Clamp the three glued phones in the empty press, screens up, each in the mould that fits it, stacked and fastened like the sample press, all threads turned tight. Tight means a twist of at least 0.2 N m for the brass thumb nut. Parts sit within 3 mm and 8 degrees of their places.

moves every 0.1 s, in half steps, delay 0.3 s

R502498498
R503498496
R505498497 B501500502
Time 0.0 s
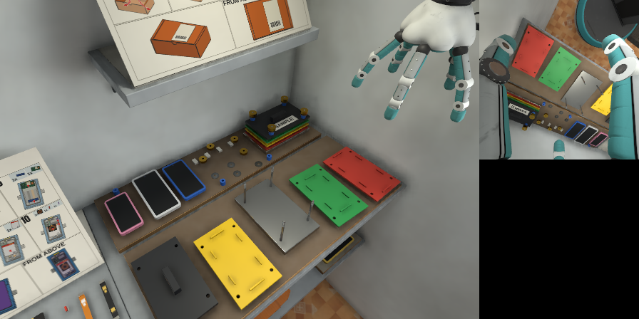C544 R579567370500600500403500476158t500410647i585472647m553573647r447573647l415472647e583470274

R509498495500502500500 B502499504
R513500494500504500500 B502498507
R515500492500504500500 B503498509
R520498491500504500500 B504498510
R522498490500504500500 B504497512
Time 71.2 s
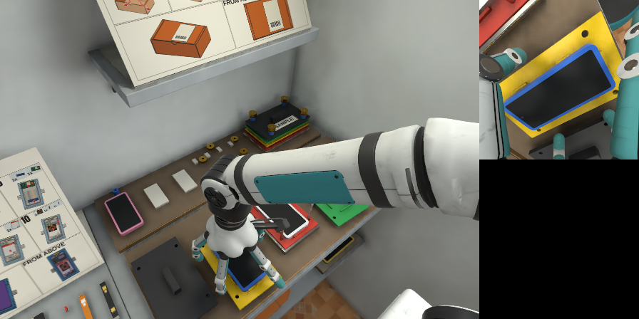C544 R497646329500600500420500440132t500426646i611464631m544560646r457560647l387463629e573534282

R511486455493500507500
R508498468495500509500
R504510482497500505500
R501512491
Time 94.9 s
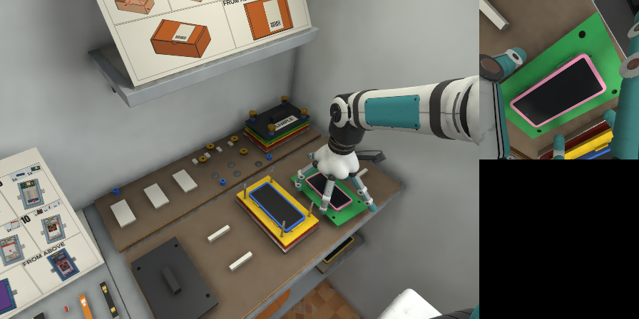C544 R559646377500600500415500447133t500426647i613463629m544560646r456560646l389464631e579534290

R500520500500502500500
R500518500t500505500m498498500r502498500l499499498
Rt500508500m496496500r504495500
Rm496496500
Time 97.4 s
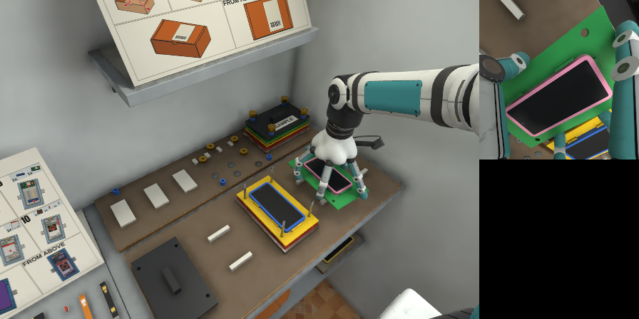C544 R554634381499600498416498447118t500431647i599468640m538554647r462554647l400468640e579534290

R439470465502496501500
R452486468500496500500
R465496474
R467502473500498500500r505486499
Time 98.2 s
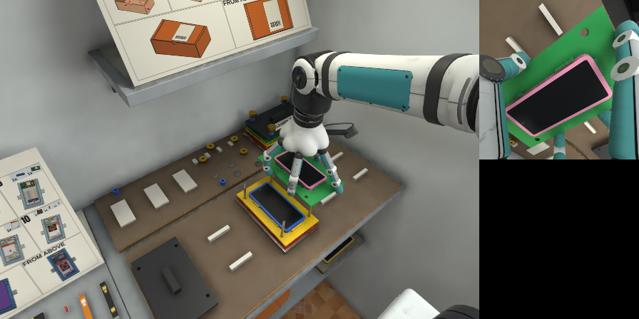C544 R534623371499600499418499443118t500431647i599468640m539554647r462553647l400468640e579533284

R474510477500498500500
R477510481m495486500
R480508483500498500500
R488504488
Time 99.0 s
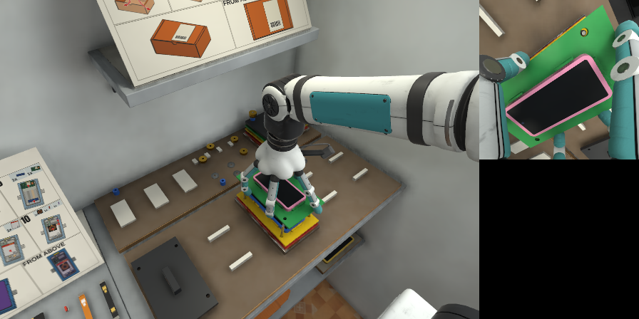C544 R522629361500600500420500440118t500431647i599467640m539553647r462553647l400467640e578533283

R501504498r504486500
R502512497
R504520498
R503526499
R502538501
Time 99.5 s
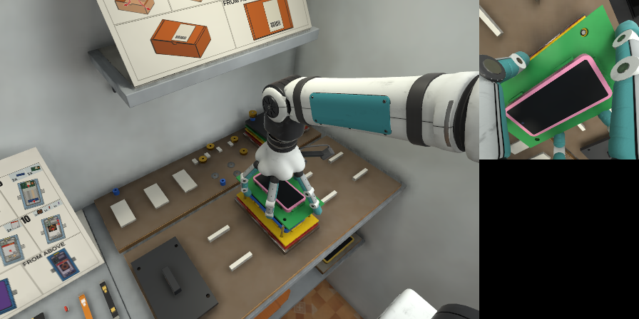C544 R522630361500600500420500440118t500431647i599467640m539553647r462553647l400467640e578533283

R503548499
R503540499
R503526499t500513500i499501501m496490500r504489500l499500499
R503512499502502501500t500504500i499500500m499497500r501496500l499500500
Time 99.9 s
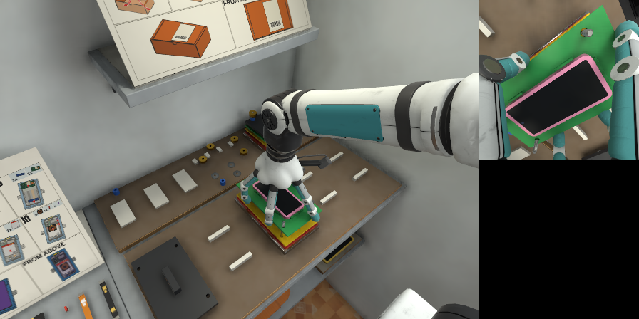C544 R522639361500600500420500440118t500431647i599467640m539553647r462553647l400467640e576534286

Rt500499500i499500500m500501500r500501500
Rm500501500r499501500
Rm501501500l499500499
Rt500499500i501500500r499500500l502500501
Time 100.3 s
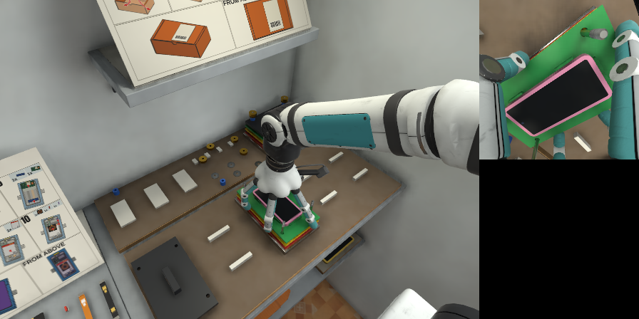C544 R522643361500600500420500441119t500430647i599467640m539554647r461554647l400467640e575534287

Rt500497500m502502500r498502500l501500501
Rt500494500i504499497m504505500r495506500l498499499
Rt500497500i506498495l492497494
Ri508498493r497503500l491497492
Rt500502500
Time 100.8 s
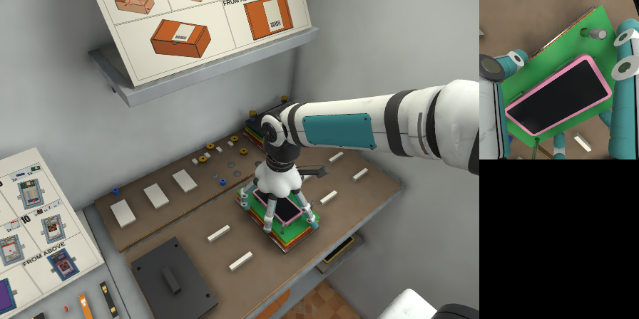C544 R522643361500600500420500441125t500427647i601467639m541556647r460556647l400467640e575534287

R501488498l493498494
R501472498
R498466496i505498496
R491470492l497499497
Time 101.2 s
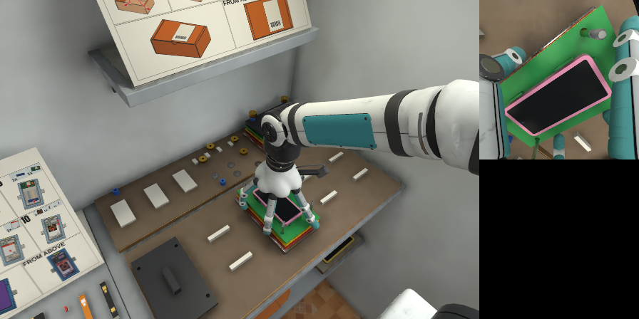C544 R522643361500600500420500441133t500425647i604466637m543560647r456560647l394465635e575534287

R482480484501500498500
R470490477i504499496
R454496464i504499496l498499498
R436496451499500497500l497499497
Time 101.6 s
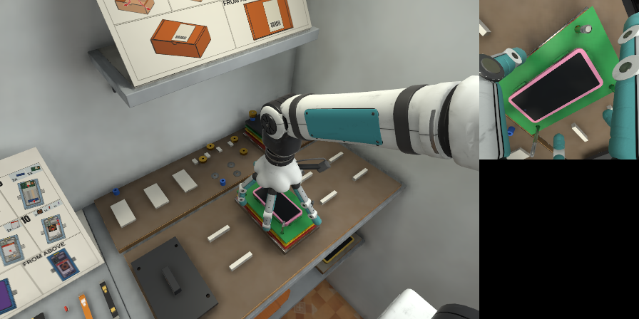C544 R521637360500600500420500441132t500426647i607465635m543560647r456560647l388464630e576534285

R423498438498500499500
R417504432l499500499
R418506431496500502500l499500499
R416506430495500504500
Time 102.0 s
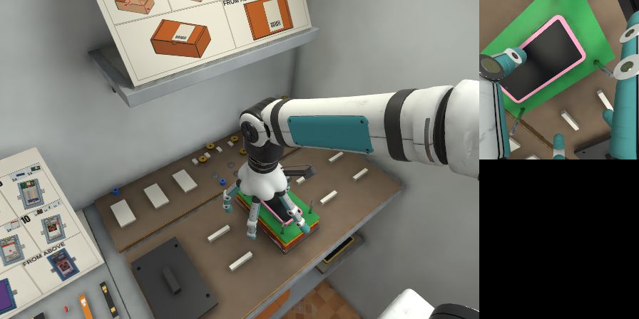C544 R511636353502600501420502441132t500426647i608465633m543560647r456560647l388464630e575534284

R420508432495500504500l498499498
R424508437497500505500
R437508450497500505500
R454508464l499500499
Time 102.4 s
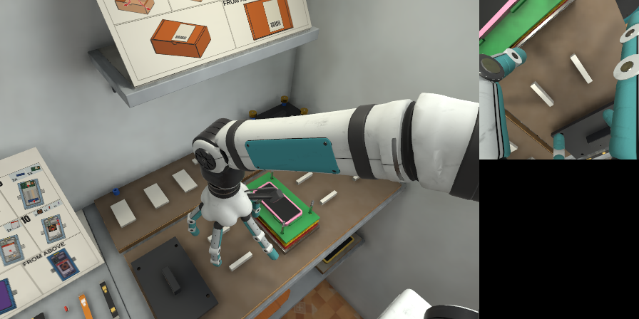C544 R492637337502600499419501441132t500426647i608465633m544560647r456560647l389464631e569535285

R465508474
R466510475
R460516470502500501500
R449524461503500499500l498499498
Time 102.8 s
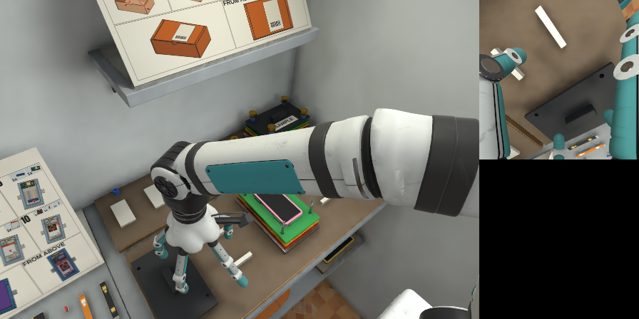C544 R478639326500600498420499441132t500426647i608465633m544560647r456560647l387463629e562536286

R452524463503500499500
R465518474
R482508484502500501500l499500499
R495502492
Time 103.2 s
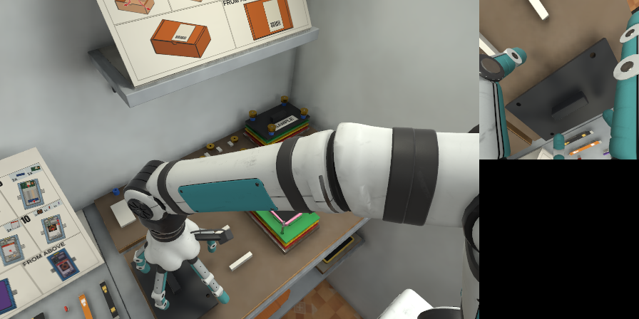C544 R467644318500600499419500441132t500426647i608465633m544560647r456560647l388464630e553539287

hold
hold
hold
hold
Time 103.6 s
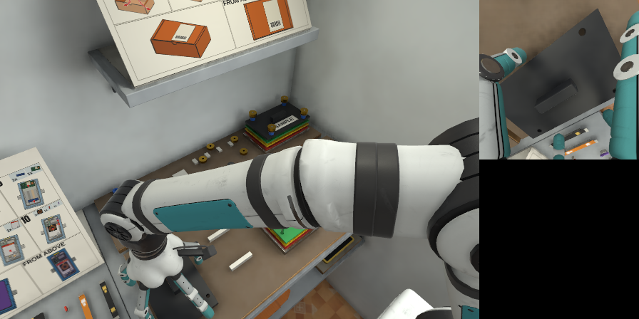C544 R463646315500600500420501441132t500426647i608465633m544560647r456560647l388464630e550540287

R502508501
R502516501
R503520499
R503518499t500502500m499499500r501500500
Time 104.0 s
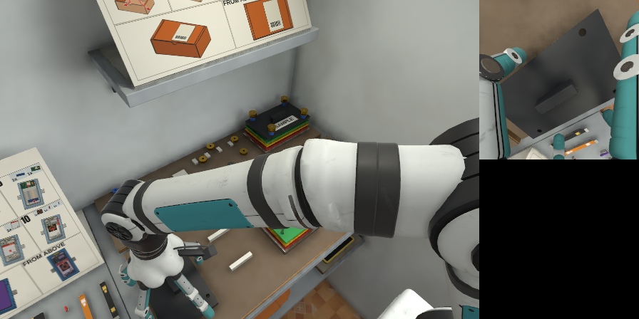C544 R463647316500600500420500441132t500426647i608465633m544560647r456560647l389464631e550540287

R503510499t500505500m497496500r503497500
R503502499500502500500
Rm497496500r502497500
Rt500497500m497496500r502497500
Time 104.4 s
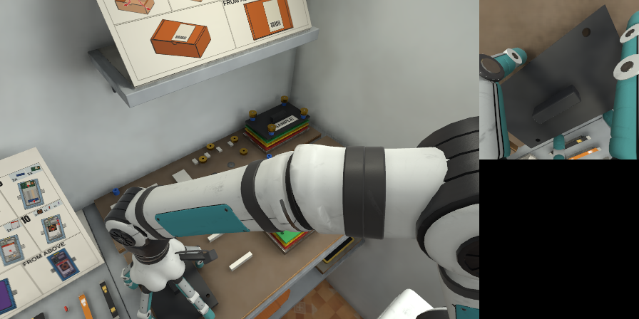C544 R463651316500600500420500441131t500427647i608465633m543560647r456560647l389464631e549540287

Rt500497500m497496500r502497500
Rm501500500r502496500
Rm501501500r502496500
Rr503496500
Rt500506500m497496500r502498500l499500499
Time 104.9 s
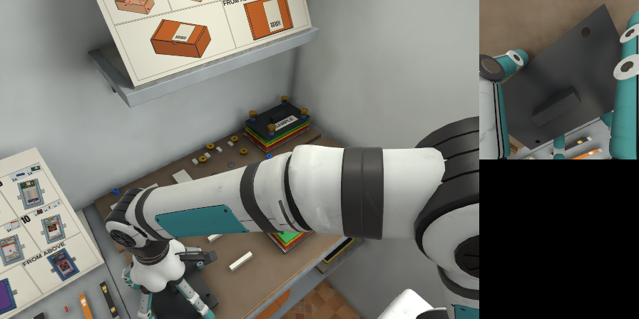C544 R463651316500600500419500441123t500428647i608465633m540555647r460556647l389464631e549541287

Rt500513500i502499498m494492500r504494500l501500501
Rt500518500i498500501m491488500r507490500l504501504
Rt500517500i496501504m492488500r508488500l507502506
Rt500518500i495502504m492487500r509486500l507502506
R503494502i496502503r508486499l507502505
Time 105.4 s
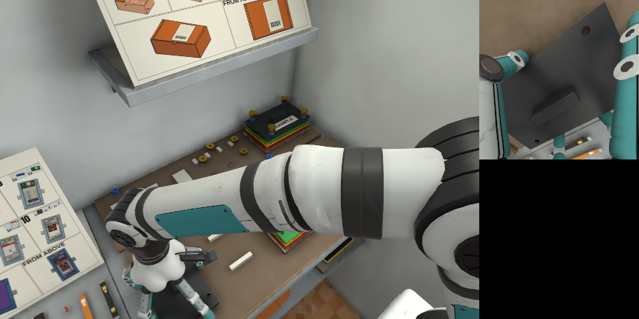C544 R463651316500600500419500441119t500430646i608465633m538553647r462553647l390464632e549541287

R505484503500498500500i496502503
R510472506i495501503l503501502
R526464516i496501503l505502503
R542458531i496501503l506502504
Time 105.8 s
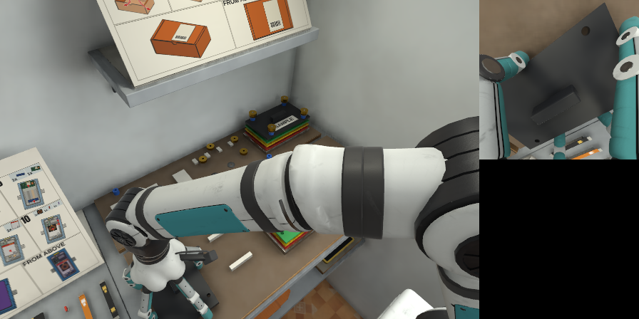C544 R463650316500600500419500441116t500430647i602467639m537553647r463552647l399467639e549540287

R558454543
R564452549501500498500i499500501m493487499r507487499l506502504
R566452550r506487499l505502503
R567452551
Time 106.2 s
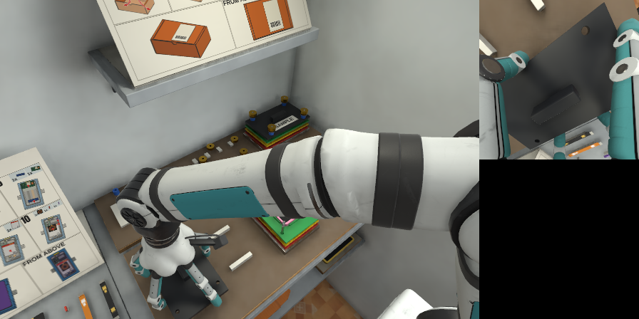C544 R471642322500600500420500441116t500430647i601467639m537553647r463553647l400468640e557537287

R567452551499500497500
R567454551
R568456549501500498500
R568458546t500519499r506486499l506502504
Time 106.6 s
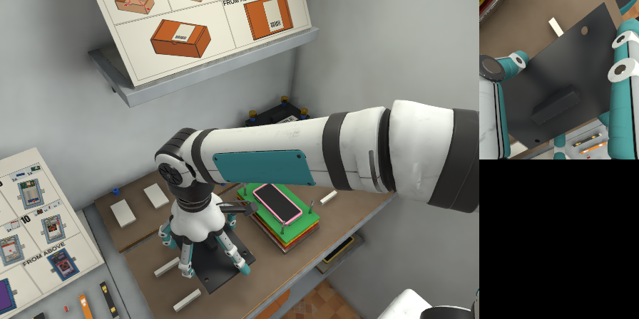C544 R485632333501600500420501441116t500430647i601467639m537552647r463553647l400468640e568535285

R559468541
R549480535
R539488529r505486499l505501503
R535492526
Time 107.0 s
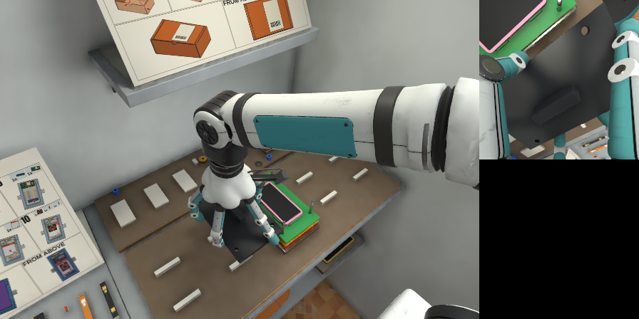C544 R498624342501600500420501441116t500430647i601467639m537552647r463553647l400468640e574534283

R547502534
R563510543
R568518549500498500500
R565520547501498503500
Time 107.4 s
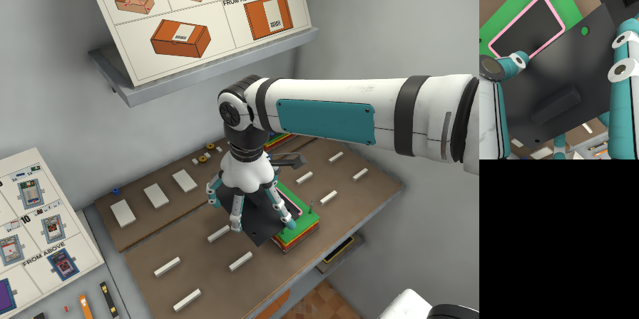C544 R506623349501600500420501441116t500430646i601467639m537553647r463553647l400468640e577533282

R551518536
R535512524
R517506510m494487499r505485499
hold
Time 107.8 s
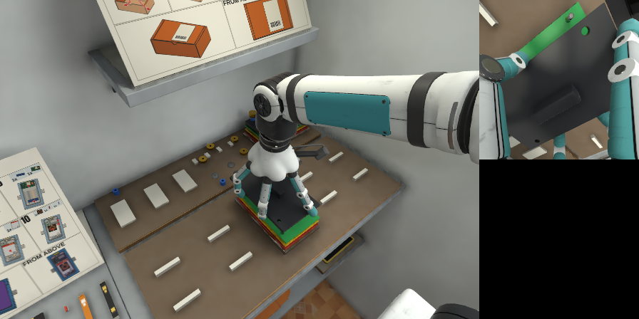C544 R520627359500600500420500440116t500430646i601467639m537553647r463553647l400468640e578533282

hold
hold
R500504500
R496510500
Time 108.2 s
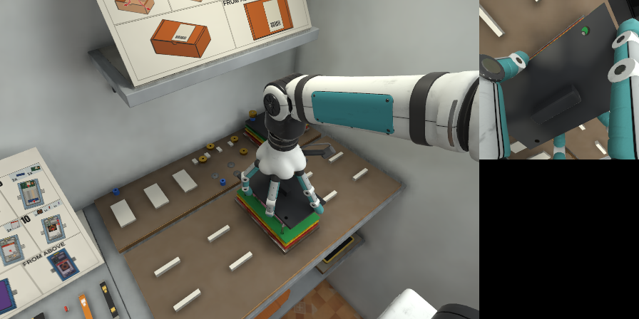C544 R522629361500600500420500440116t500430646i601467639m537553647r462552647l400468640e578533282

R498514499
R501516498
R503526499
R502536501
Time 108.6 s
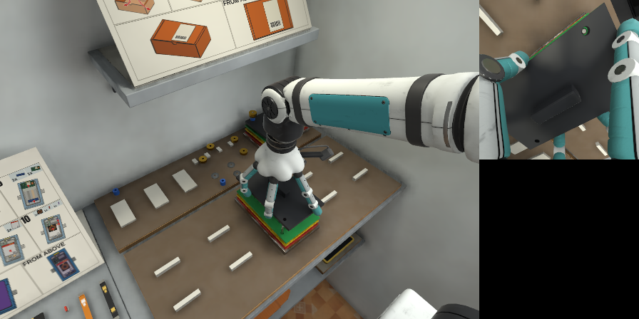C544 R522630361500600500420500440116t500430646i601467639m537553647r462552647l400468640e578533283

R503534499
R503524499t500514500i501500499m496490500r504489500l503501502
R503510499500502500500t500505500i499500500m499497500r501496500l501500501
Rt500499500i500499500m500501500r500501500l501500500
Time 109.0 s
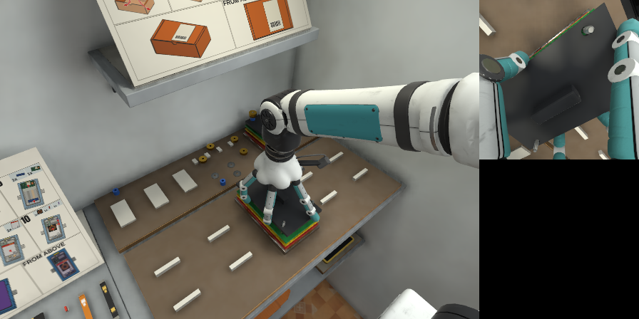C544 R522637361500600500420500440116t500430646i601467639m537553647r462552647l400468640e576534285

Ri501500500l501500500
Rm501500500r500501500l501500500
Rt500499500m501500500r499500500l500500501
Rt500497500m502502500r497502500l499500499
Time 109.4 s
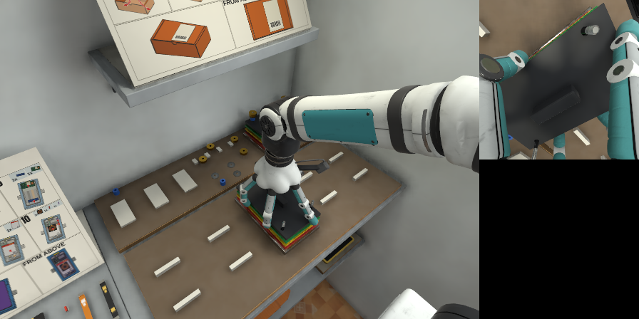C544 R522640361501600500420500441119t500428646i601467640m537554647r462554647l399467640e575534286

Rt500495500i501499499m506506500r494506500l497499498
Rt500497500i508497493m506506500l494498495
Rt500499500m504504500l490497492
Rt500508500i513495488m500499500r501499500l490497491
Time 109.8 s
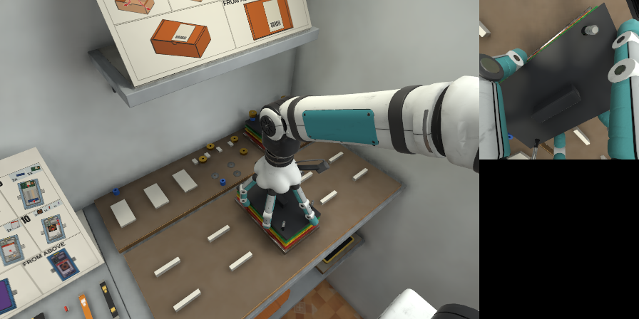C544 R522639361501600500420501441126t500425646i601468639m540556647r460556647l399467639e575534286

R498486499t500511500i510496491m496495500r504495500l491497492
R494472499t500513500i508497493m494492500r506492500
R485468498504500498500t500499500m493491500r506491500
R476474497505500496500m494491500r506491500
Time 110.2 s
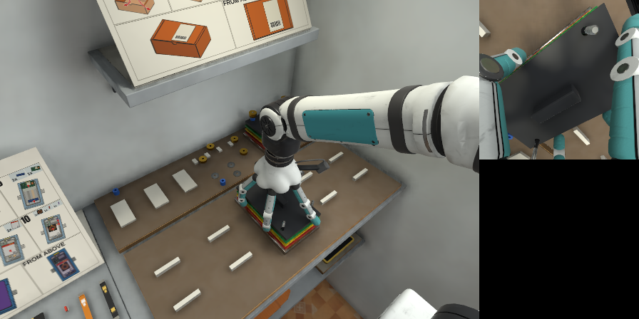C544 R522639361501600500420500441127t500429646i608465634m542558647r458558647l391465633e576534286

R468476494505500496500m494491500r507491500
R462476493505502496500m493490500r507490500
R458476493507502497500m493490500r507490500
R456478492m493490500r507490500
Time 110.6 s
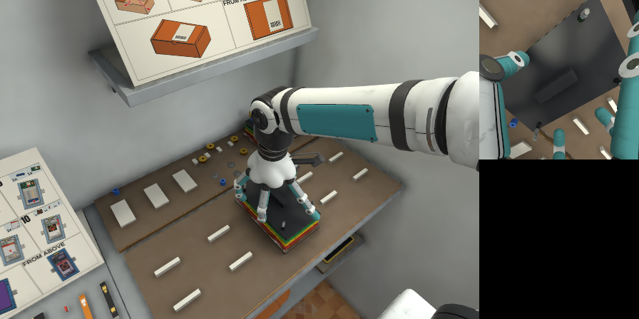C544 R517633361502600503420504441112t500429647i612463630m535549647r465549647l389464631e576534285

R456482492503500499500m493491500r507491500
R456486492503500502500m493491500r507490500
R454490491m493490500r507490500
R453492488500500504500m493490500r507490500
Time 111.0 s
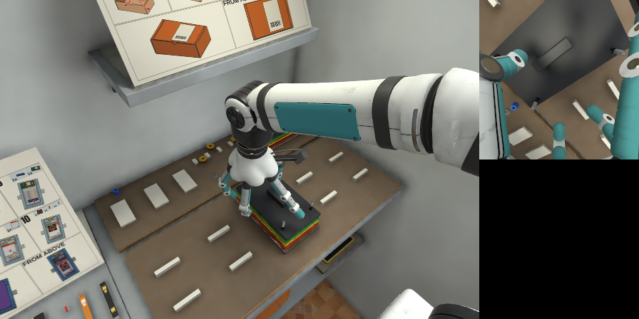C544 R508629359505600506419507442094t500428646i613463629m527538647r473538647l389464631e573534286

R454496491500502504500m493490500r507490500
R455498493500502507500m493490499r507490499
R454504495499500509500m493490499r507490499
R455508496498500508500m493490499r507490499
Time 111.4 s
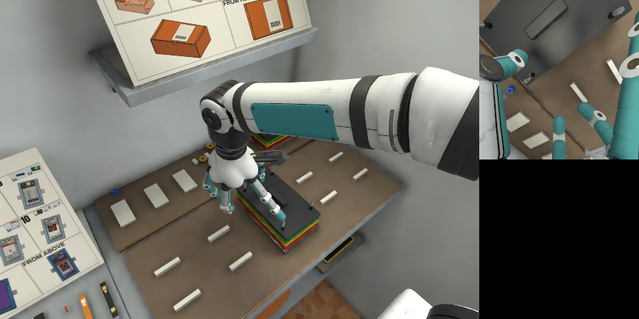C544 R496627357503600507418507442073t500428646i613463629m518525647r482525647l389464631e568535289

R454510498496500510500t500509500m500499499r500500499
R454510498496500510500t500515500i499501501m498498498r502498498l500499500
R456512499496500510500t500507500i500500499m499499500r501499500l499499498
R456512499498500511500t500505500i500500499
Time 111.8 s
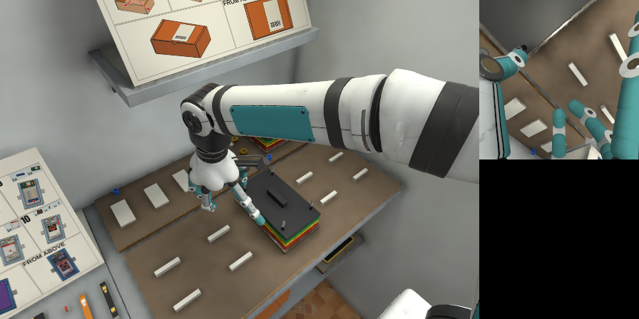C544 R486628356498600506418502443057t500428646i613463629m511515646r489515646l389464631e564536291

R458514500498500511500t500504500m499498501l498500498
R456514499496500510500t500509500m498497501r502497501
R457516497495500511500t500510500i501500500
R457516497495500511500t500511500
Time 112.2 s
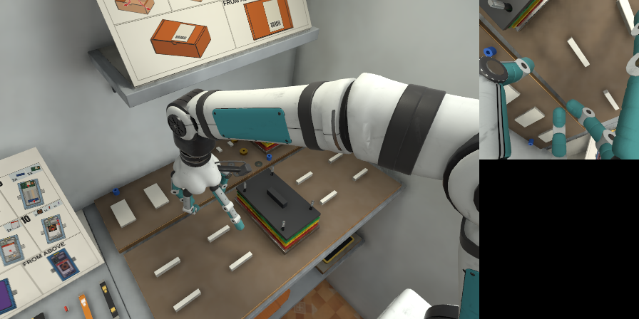C544 R474632356491599504418495443047t500440647i612464629m510514646r490514646l388463629e558539295

R457516497496502510500t500511500
R457516497496502510500t500511500
R457514497496500510500t500511500
R457514497496500507500t500511500
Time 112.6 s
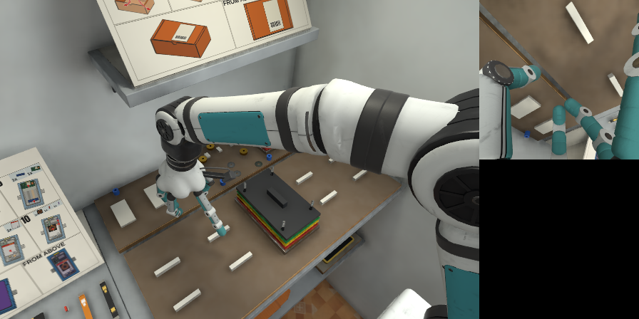C544 R464636355484599501418487444035t500453647i613463629m509512647r491512647l387463629e553541298

R454514498496500507500t500512500
R454514498494500506500t500512500
R456512499492500505500t500511500
R456512499492500505500t500511500
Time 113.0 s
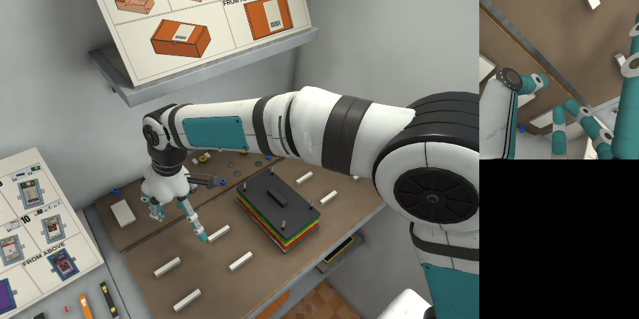C544 R455639355480598498419482444027t500465647i613463629m509512647r491512647l387463629e548544300

R456512499492500505500t500511500
R454510498492500505500t500504498i499500501m497496498r503496498l501500501
R454510498491500504500t500501500i499500500m500499500r500500499
R454508498491500504500t500502500
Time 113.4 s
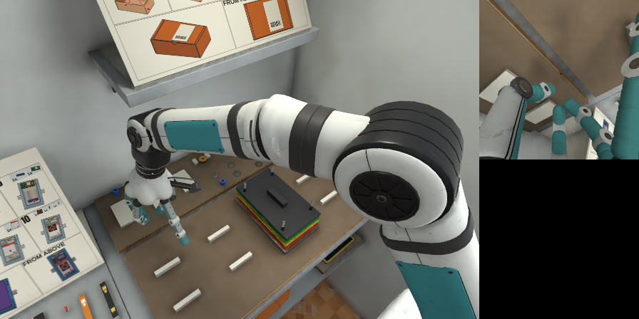C544 R443643354476597492420476445016t500481647i613463629m509512647r491512647l387463629e539550305

R453508499491500504500t500505498m498498498r502498498l501500501
R453506499488500504500t500510495i499500501m495494495r505493496l506502505
R453504499488500504500t500501500i504499496m500501500r499501501l499500499
R455500500485500505500t500501500i504499497m499499500r501500500l499500500
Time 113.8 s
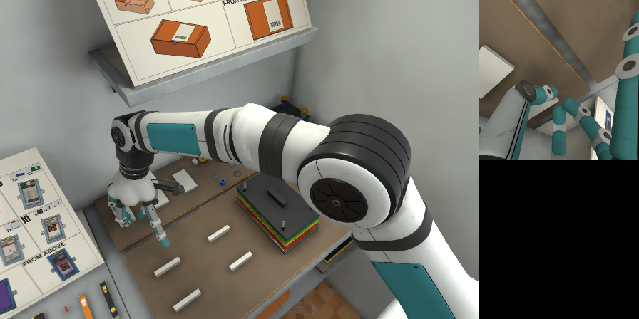C544 R433645354474596485420471447011t500485646i609465633m508510646r492511646l388463630e531557309

R458494503485500505500t500504498i500500499m496497498r503498498l503501503
R466492505486498503500t500498502i504499496m501503501r499502501l499499499
R471488505486498503500i503499497
R474486508486500503500t500495503
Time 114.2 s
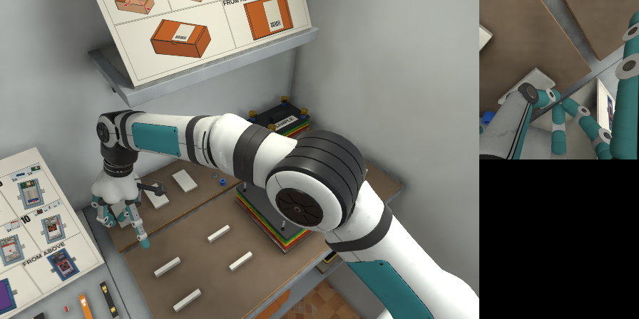C544 R423646353472593477421464450007t500488645i610464632m507509645r493509645l388464630e526565313

R485488505490500501500
hold
Rl496502497
Rl495502496
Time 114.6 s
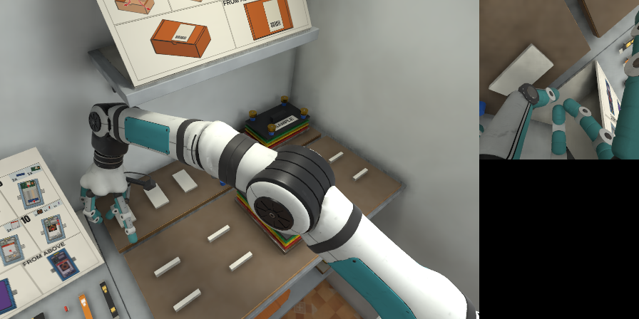C544 R417643355471590467422458454011t500486646i613464629m508511646r492511646l390462632e520575318

hold
R502506501l494502495
R500516500501498498500
R501520498502496497500l493501493
R503518499502496497500
